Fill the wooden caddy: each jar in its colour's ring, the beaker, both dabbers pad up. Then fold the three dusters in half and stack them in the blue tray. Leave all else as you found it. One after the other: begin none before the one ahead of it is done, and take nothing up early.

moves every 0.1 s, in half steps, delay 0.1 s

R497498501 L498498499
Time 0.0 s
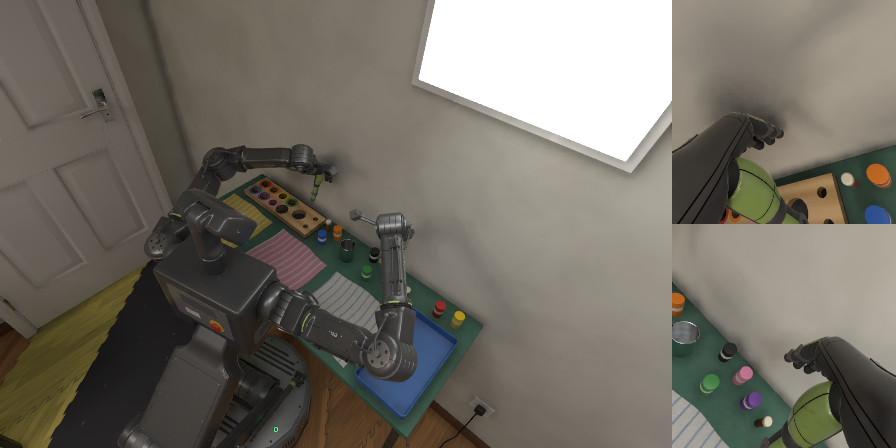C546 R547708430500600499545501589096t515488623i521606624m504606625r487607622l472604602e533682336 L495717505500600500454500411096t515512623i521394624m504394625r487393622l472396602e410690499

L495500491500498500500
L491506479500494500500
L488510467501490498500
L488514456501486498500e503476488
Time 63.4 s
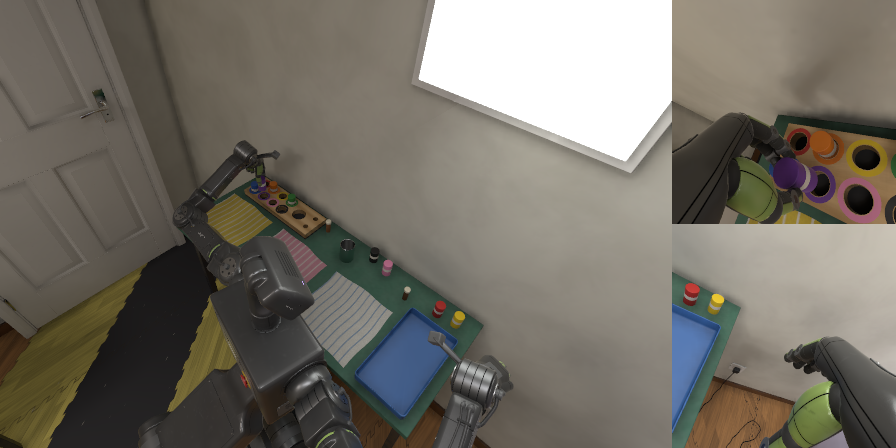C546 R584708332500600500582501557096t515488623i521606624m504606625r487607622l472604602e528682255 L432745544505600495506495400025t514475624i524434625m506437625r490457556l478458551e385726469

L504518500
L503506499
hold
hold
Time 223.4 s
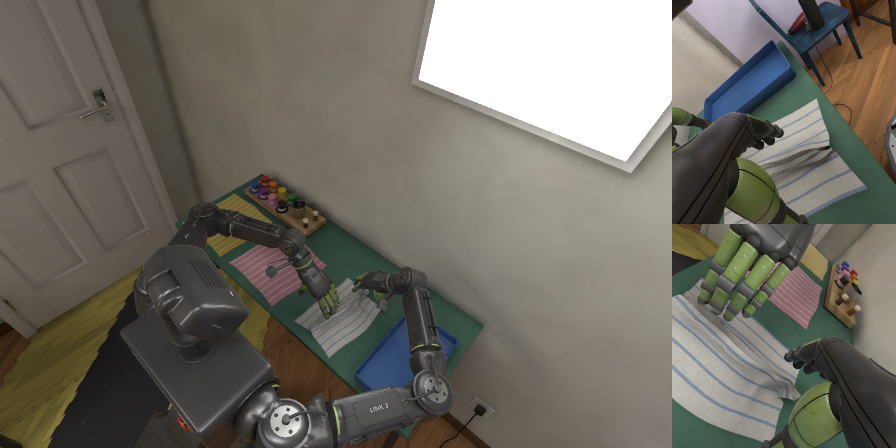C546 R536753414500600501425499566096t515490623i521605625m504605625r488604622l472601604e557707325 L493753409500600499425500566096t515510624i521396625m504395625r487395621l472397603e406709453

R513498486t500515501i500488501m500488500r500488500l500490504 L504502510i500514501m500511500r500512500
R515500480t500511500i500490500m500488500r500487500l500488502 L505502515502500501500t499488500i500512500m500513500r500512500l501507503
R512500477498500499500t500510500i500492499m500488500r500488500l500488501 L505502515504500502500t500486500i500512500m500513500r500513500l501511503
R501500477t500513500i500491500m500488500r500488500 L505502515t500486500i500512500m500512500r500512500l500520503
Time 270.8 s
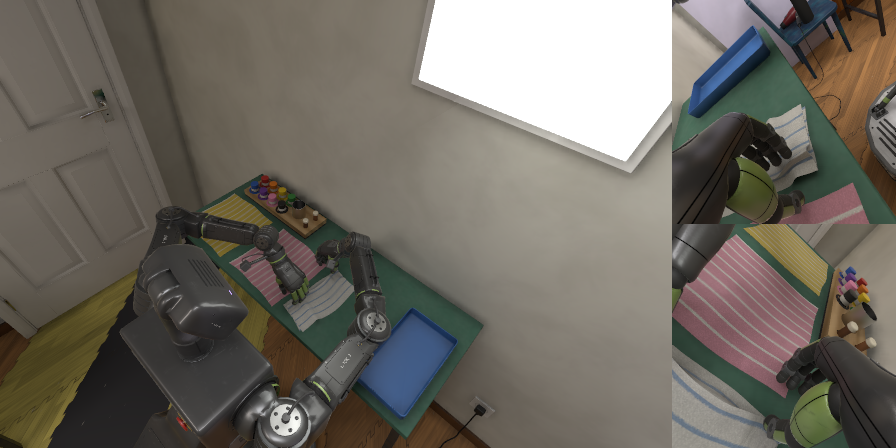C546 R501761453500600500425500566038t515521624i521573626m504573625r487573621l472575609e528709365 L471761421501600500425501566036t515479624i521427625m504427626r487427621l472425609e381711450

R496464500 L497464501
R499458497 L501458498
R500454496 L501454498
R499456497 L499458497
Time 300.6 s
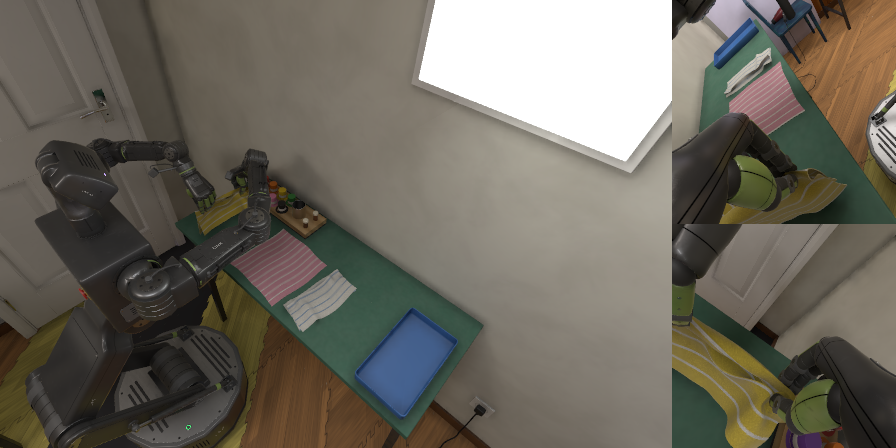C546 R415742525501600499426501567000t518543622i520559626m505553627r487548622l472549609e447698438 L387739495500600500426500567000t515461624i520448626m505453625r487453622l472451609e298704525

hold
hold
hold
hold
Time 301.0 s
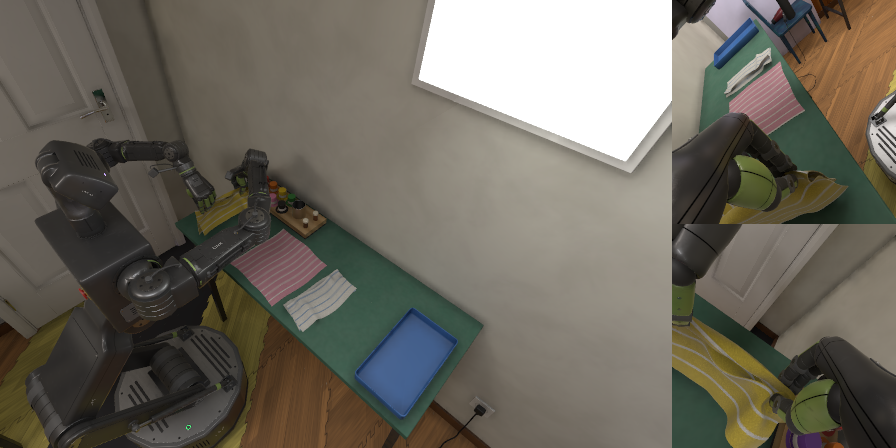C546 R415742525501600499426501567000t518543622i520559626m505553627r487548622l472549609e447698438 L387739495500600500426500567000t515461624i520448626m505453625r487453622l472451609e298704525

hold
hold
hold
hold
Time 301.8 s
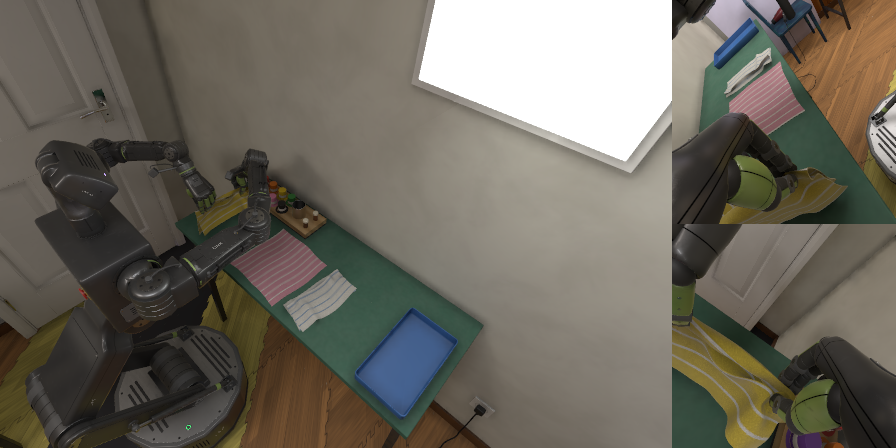C546 R415742525501600499426501567000t518543622i520559626m505553627r487548622l472549609e447698438 L387739495500600500426500567000t515461624i520448626m505453625r487453622l472451609e298704525

hold
hold
hold
hold
hold
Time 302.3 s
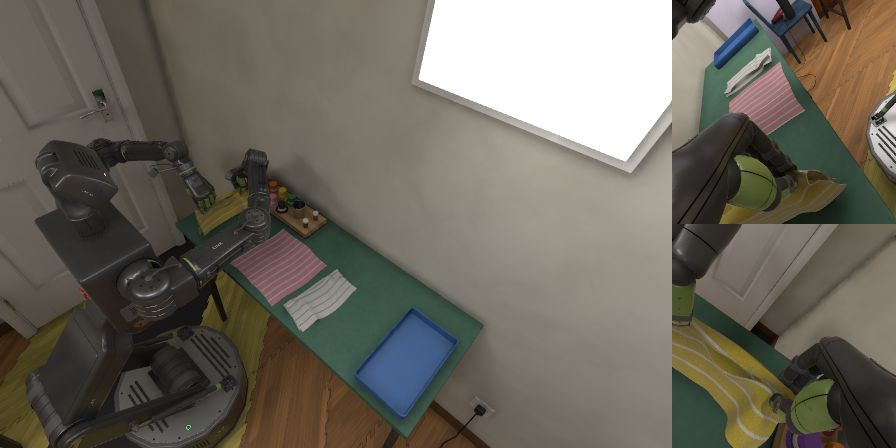C546 R415742525501600499426501567000t518543622i520559626m505553627r487548622l472549609e447698438 L387739495500600500426500567000t515461624i520448626m505453625r487453622l472451609e298704525

hold
hold
hold
hold
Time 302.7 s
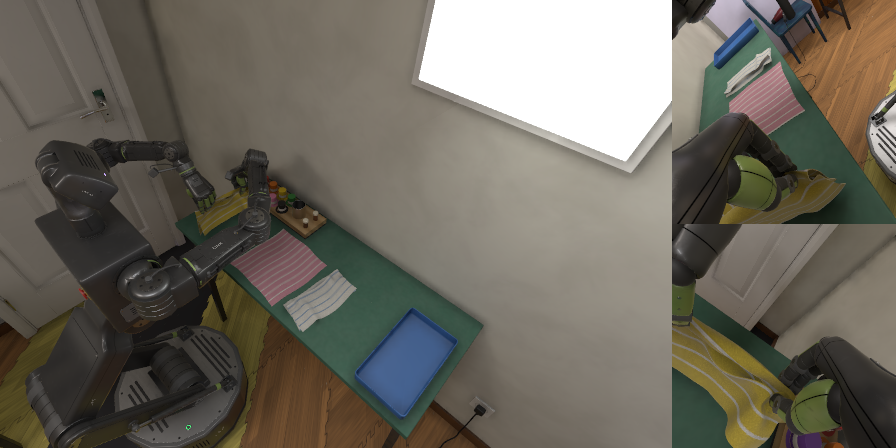C546 R415742525501600499426501567000t518543622i520559626m505553627r487548622l472549609e447698438 L387739495500600500426500567000t515461624i520448626m505453625r487453622l472451609e298704525

hold
hold
hold
hold
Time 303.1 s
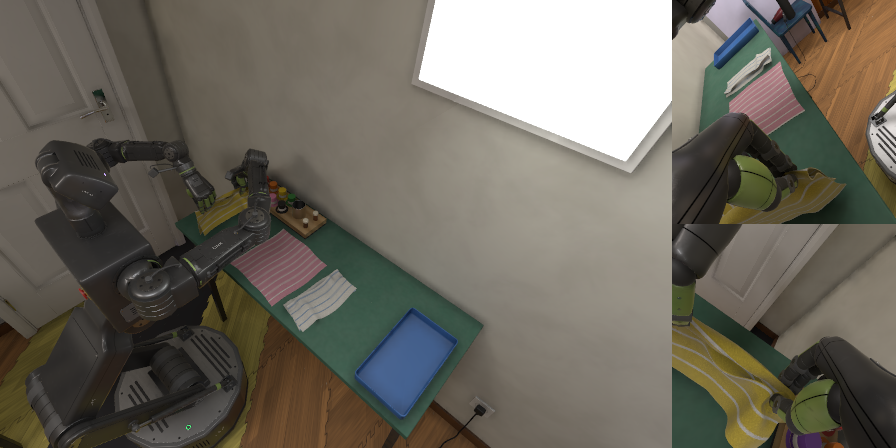C546 R415742525501600499426501567000t518543622i520559626m505553627r487548622l472549609e447698438 L387739495500600500426500567000t515461624i520448626m505453625r487453622l472451609e298704525

hold
hold
hold
hold
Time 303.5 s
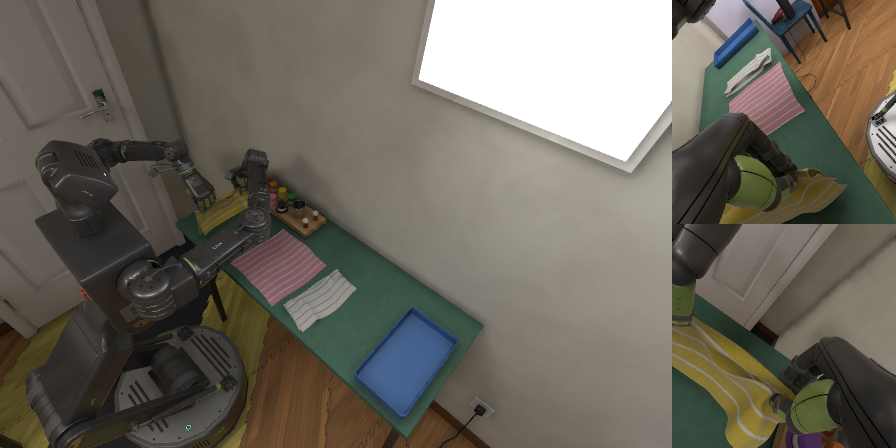C546 R415742525501600499426501567000t518543622i520559626m505553627r487548622l472549609e447698438 L387739495500600500426500567000t515461624i520448626m505453625r487453622l472451609e298704525

hold
hold
hold
hold
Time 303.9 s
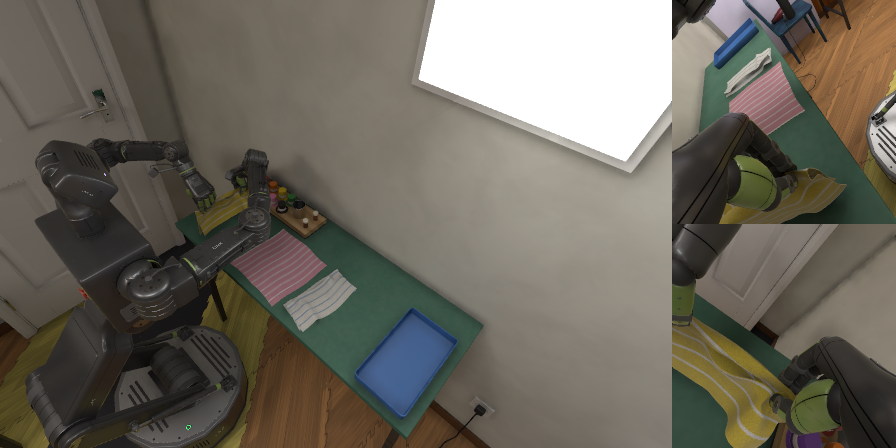C546 R415742525501600499426501567000t518543622i520559626m505553627r487548622l472549609e447698438 L387739495500600500426500567000t515461624i520448626m505453625r487453622l472451609e298704525

hold
hold
hold
hold
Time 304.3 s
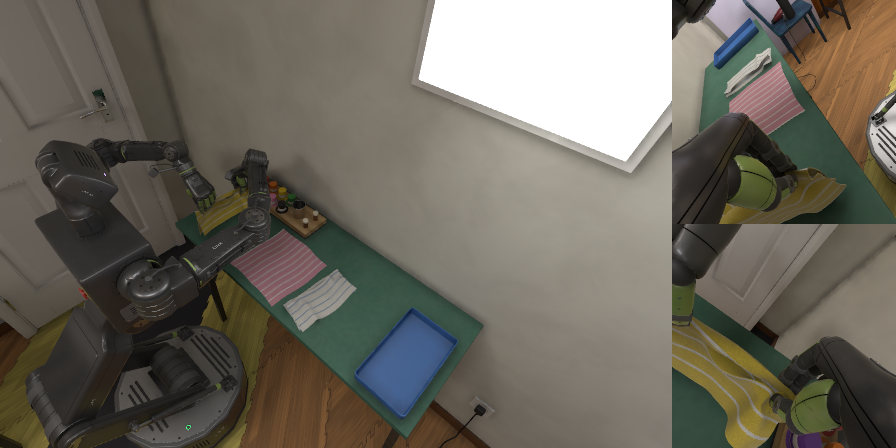C546 R415742525501600499426501567000t518543622i520559626m505553627r487548622l472549609e447698438 L387739495500600500426500567000t515461624i520448626m505453625r487453622l472451609e298704525

hold
hold
hold
hold
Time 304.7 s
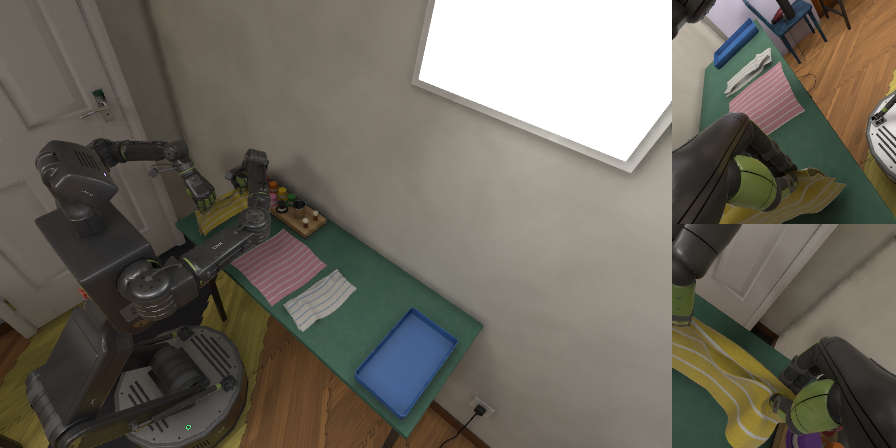C546 R415742525501600499426501567000t518543622i520559626m505553627r487548622l472549609e447698438 L387739495500600500426500567000t515461624i520448626m505453625r487453622l472451609e298704525

hold
hold
hold
hold
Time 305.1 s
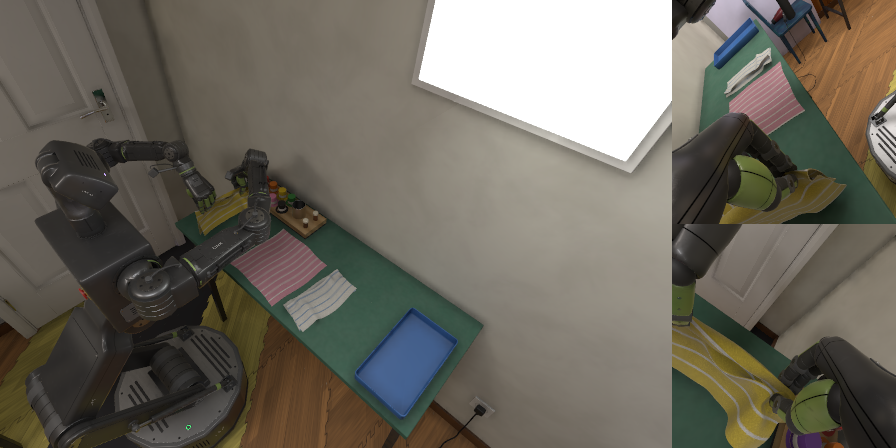C546 R415742525501600499426501567000t518543622i520559626m505553627r487548622l472549609e447698438 L387739495500600500426500567000t515461624i520448626m505453625r487453622l472451609e298704525

hold
hold
hold
hold
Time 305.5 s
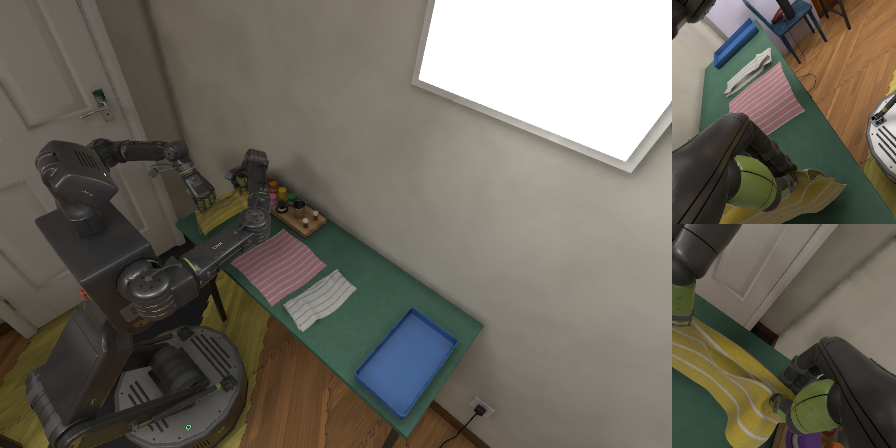C546 R415742525501600499426501567000t518543622i520559626m505553627r487548622l472549609e447698438 L387739495500600500426500567000t515461624i520448626m505453625r487453622l472451609e298704525

hold
hold
hold
hold
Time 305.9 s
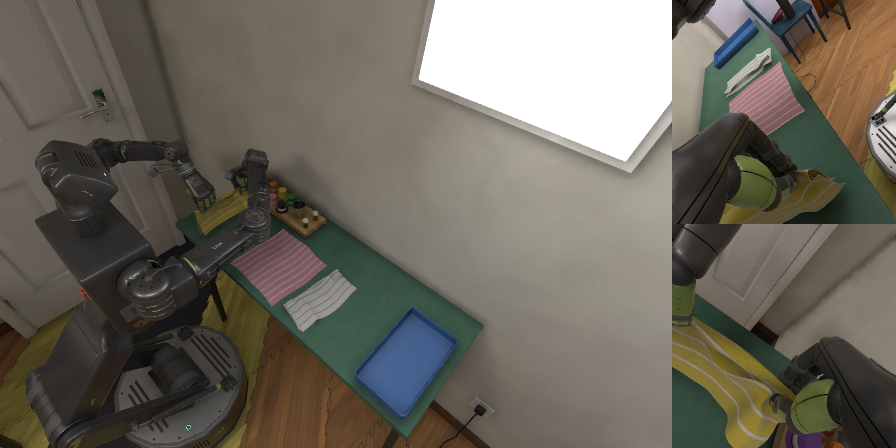C546 R415742525501600499426501567000t518543622i520559626m505553627r487548622l472549609e447698438 L387739495500600500426500567000t515461624i520448626m505453625r487453622l472451609e298704525

hold
hold
hold
hold
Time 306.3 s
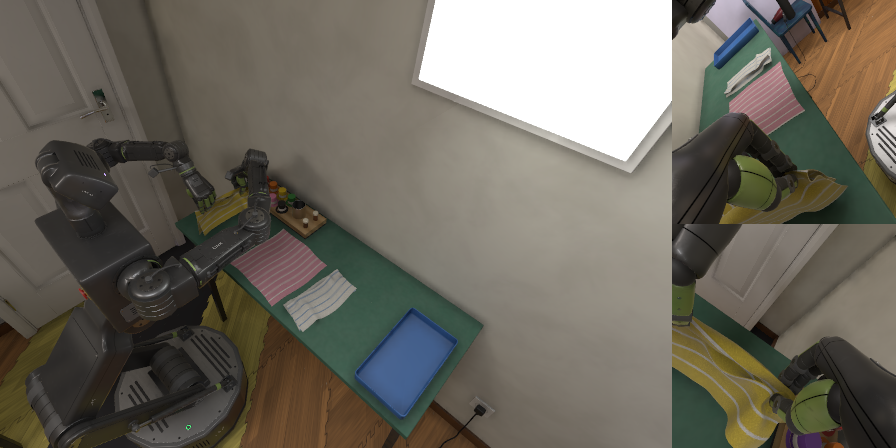C546 R415742525501600499426501567000t518543622i520559626m505553627r487548622l472549609e447698438 L387739495500600500426500567000t515461624i520448626m505453625r487453622l472451609e298704525

hold
hold
R496498500 L496498500
R491500505e488496508 L491502505
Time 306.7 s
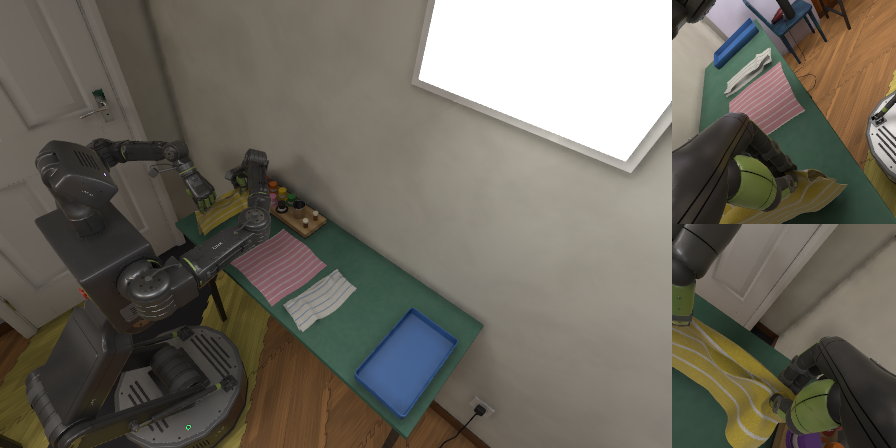C546 R415742526501600499426501567000t518543622i520559626m505553627r487548622l472549609e447698438 L386739495500600500426500567000t515461624i520448626m505453625r487453622l472451609e298704525

R486502507e485496509 L488504508
R486504507e485500509 L489506506
R495508502e491504505 L496510500
R504510495 L503514493
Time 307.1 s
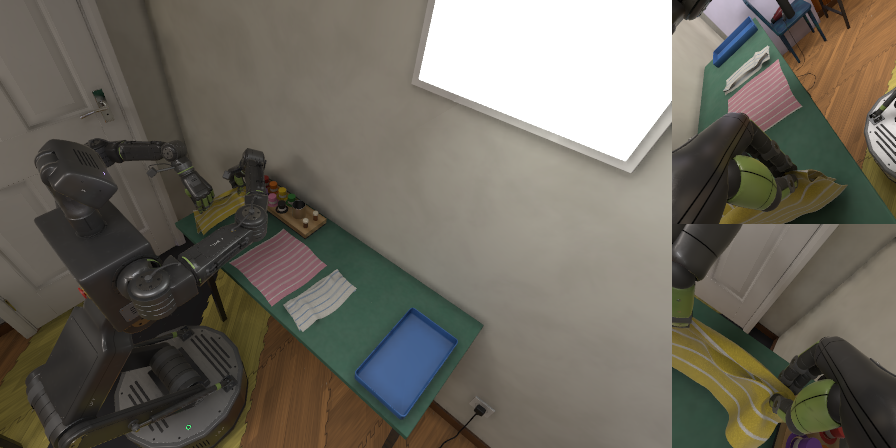C546 R413744528501600499426502567000t518543622i520559626m505553627r487548622l472549609e445697440 L384741496500600500426500567000t515461624i520448626m505453625r487453622l472451609e295704524

R510510487 L510514487
R514510482 L513512484
R518508484 L516508483
R515506485 L516508483
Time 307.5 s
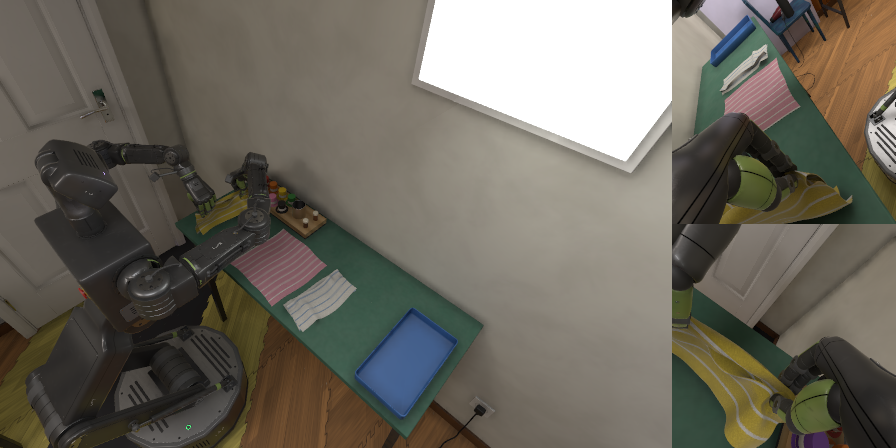C546 R416746525501600499426501567000t518543622i520559626m505553627r487548622l472549609e448699437 L387744494500600500426500567000t515461624i520448626m505453625r487453622l472451609e298706525

R516506483 L516506483
R514506482 L516506483
R515506485 L515506485
R513504486 L513506486
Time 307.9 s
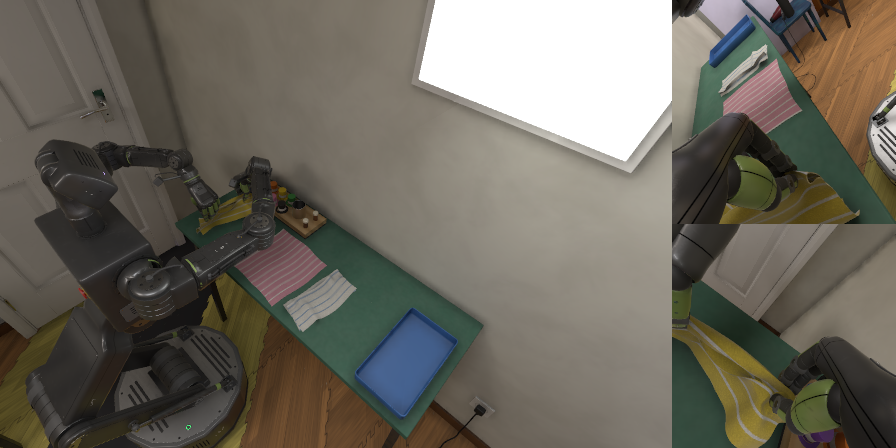C546 R419748522501600499426501567000t518543622i520559626m505553627r487548622l472549609e451701434 L390746491500600500426500567000t515461624i520448626m505453625r487453622l472451609e302707525

R513504486 L512504488
R509502489 L509504489
R505500493 L506502492
hold
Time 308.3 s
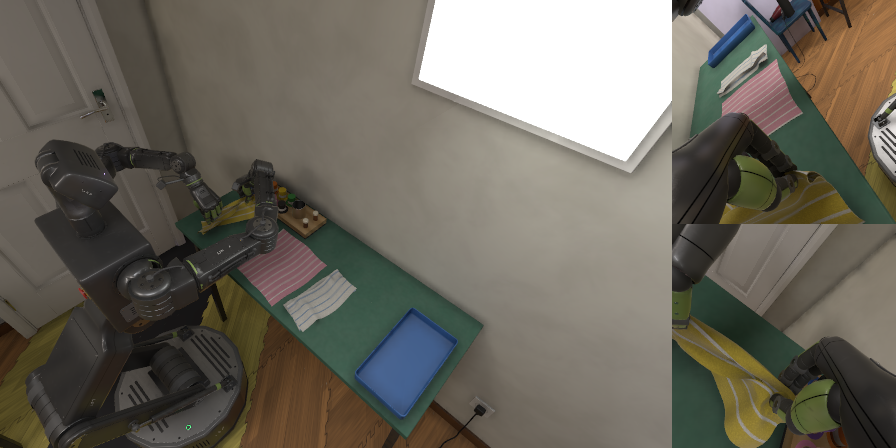C546 R421749520501600499426501567000t518543622i520559626m505553627r487548622l472549609e453701432 L392747489500600500426500567000t515461624i520448626m505453625r487453622l472451609e305708525

hold
hold
hold
hold
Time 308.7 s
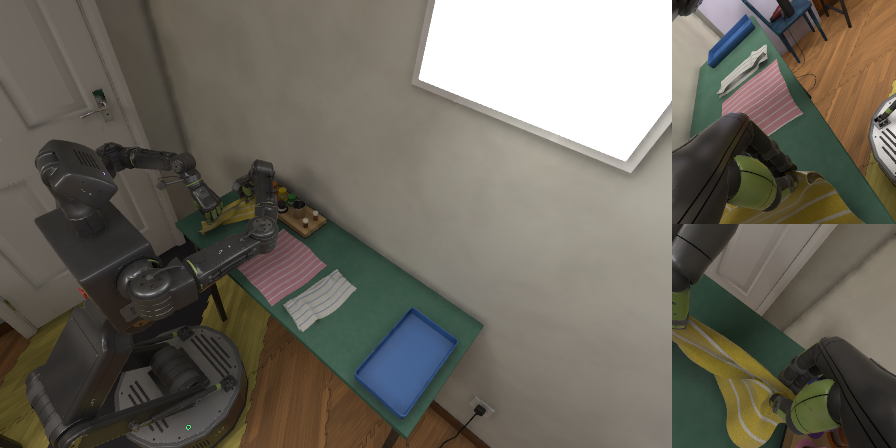C546 R421749520501600499426501567000t518543622i520559626m505553627r487548622l472549609e453701433 L392747489500600500426500567000t515461624i520448626m505453625r487453622l472451609e305708525

hold
hold
hold
hold
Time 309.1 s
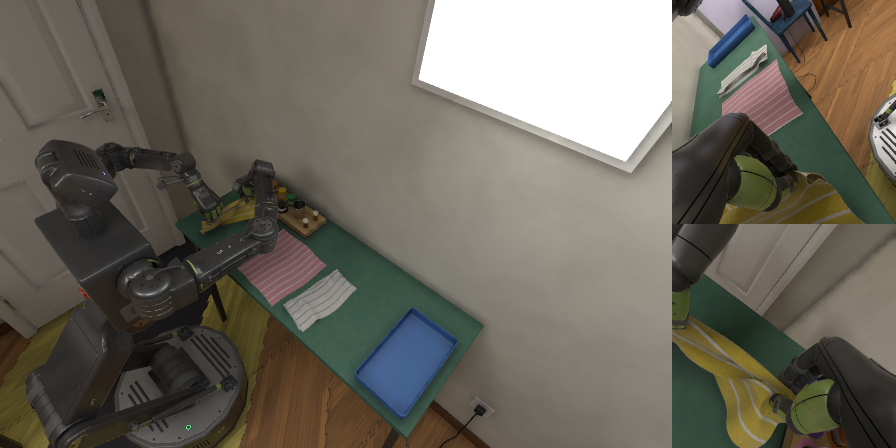C546 R421749520501600499426501567000t518543622i520559626m505553627r487548622l472549609e453701433 L392747489500600500426500567000t515461624i520448626m505453625r487453622l472451609e305708525

hold
hold
hold
hold
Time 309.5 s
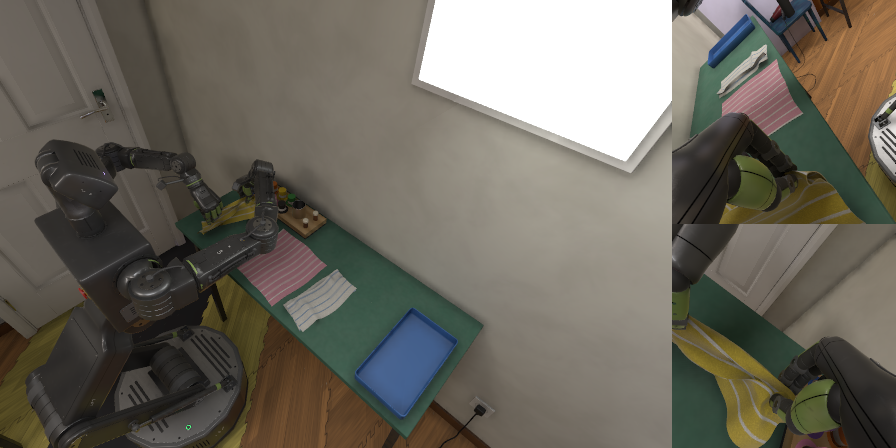C546 R421749520501600499426501567000t518543622i520559626m505553627r487548622l472549609e453701433 L392747489500600500426500567000t515461624i520448626m505453625r487453622l472451609e305708525

hold
hold
hold
hold
